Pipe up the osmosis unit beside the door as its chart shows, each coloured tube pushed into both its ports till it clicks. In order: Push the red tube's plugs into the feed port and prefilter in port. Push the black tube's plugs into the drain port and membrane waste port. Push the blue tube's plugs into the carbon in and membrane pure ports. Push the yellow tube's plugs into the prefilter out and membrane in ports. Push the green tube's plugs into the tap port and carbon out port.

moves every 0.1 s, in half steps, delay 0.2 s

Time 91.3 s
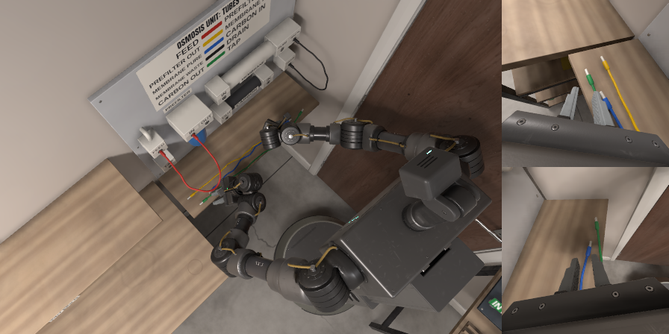C572 R540852414531573561589500455023e599797378 L467859332433573487481500598026e488800269

R499512504 L509490514500492500500
R499514504500504500500 L514488518500488500500
R499514502500506500500 L516484519500486500500
R499512502 L517484518500488500500
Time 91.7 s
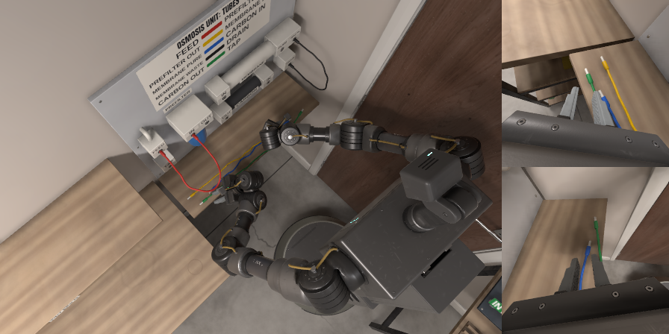C572 R540853414532573561589500454023e599797377 L468858334433573485478500597026e488800271

R499510502500504500500 L512488514500490500500
L507492508
R500502500 L504496505500496500500
R500502500
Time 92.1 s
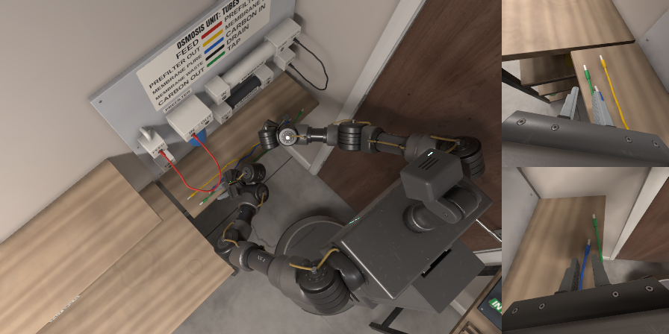C572 R540856414534573560587500451023e597796376 L471855337435573480470500595026e490799277

hold
L500498500
R500498500
hold
hold
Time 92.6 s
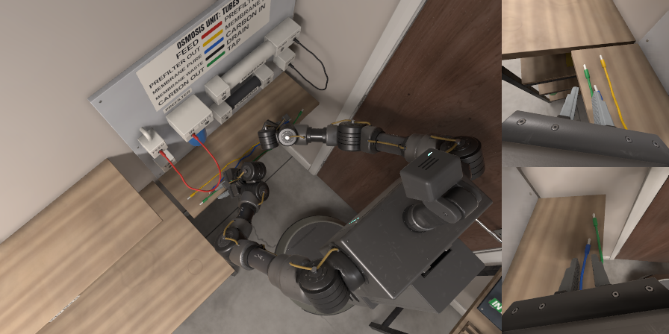C572 R540856414534573560587500451023e596796376 L471854337435573479469500595026e490799279

hold
hold
hold
L501500498
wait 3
R502506504 L495502514500494500496
R506512509 L487508530500486500500
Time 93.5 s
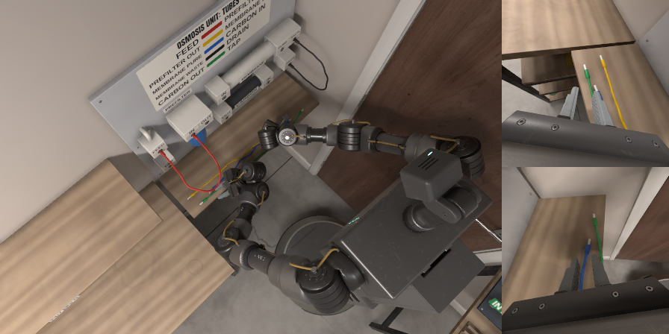C572 R540856415534573560587500451023e596796376 L471854337435573479469500595026e490799278

R510522517499500502500 L482518544500480500500
R512528521 L478528546498478499500
R513532522 L480530527498484499500
R510530517 L481528508
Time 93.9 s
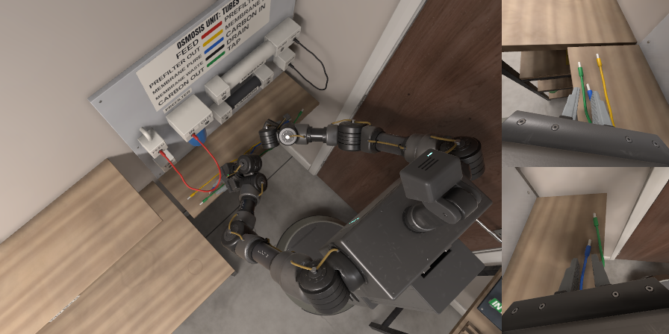C572 R541859417533573559587500451023e596796376 L468857343438573472459500591022e496800285

R507522510 L484520495
R502512504 L486512495
L489506502
R502506504 L492504507
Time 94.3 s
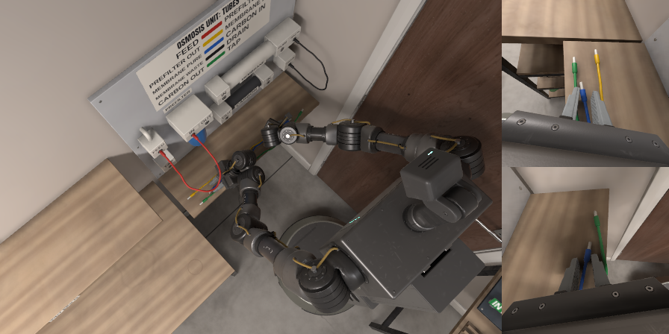C572 R543864420533573559587500451023e596795376 L465862345440573468454501589022e503802291

L496506509
L496510505
L499512502
L499512502
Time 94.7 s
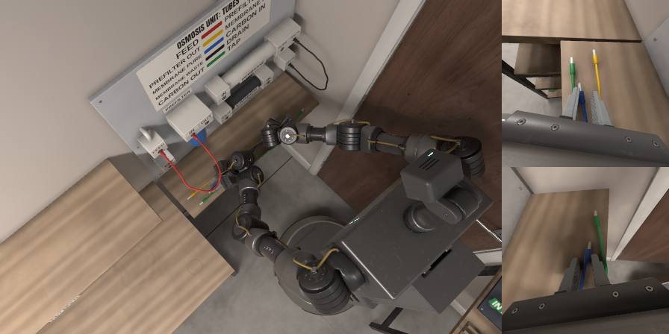C572 R543864420533573559587500451023e596795376 L463863346439573468454501589022e504802292

hold
L499512502503500500478
hold
hold
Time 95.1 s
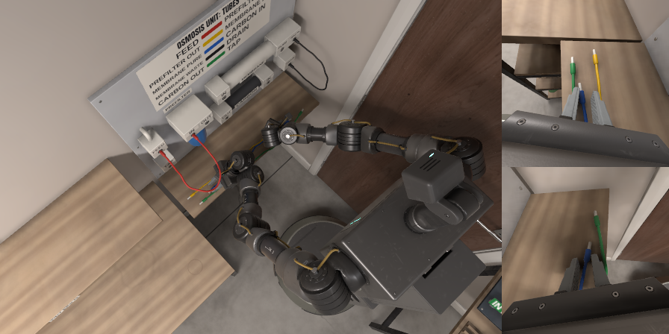C572 R543864420533573559587501451023e596795376 L463863346439573468454501589022e505802293

L496512505
hold
hold
hold
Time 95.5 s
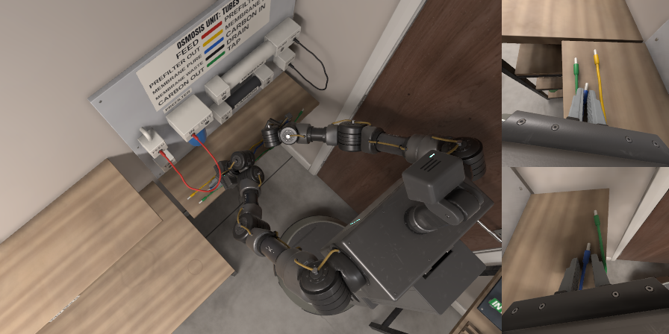C572 R543864420533573560587501451023e596795376 L464863345439573468454501589009e505802292

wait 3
R504506511
R508506516
R508506516
hold
R500506507500500500477
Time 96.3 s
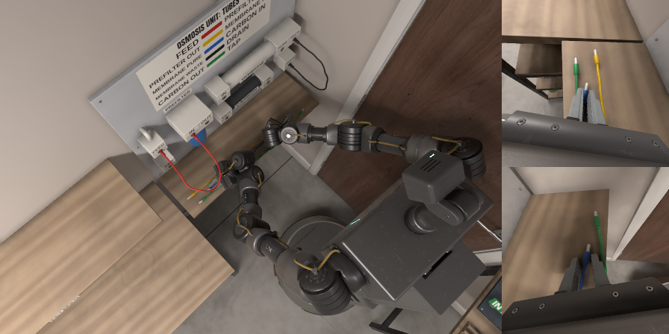C572 R544864421533573559587501451023e596795376 L464863345439573468454501589009e505802292

hold
hold
hold
hold
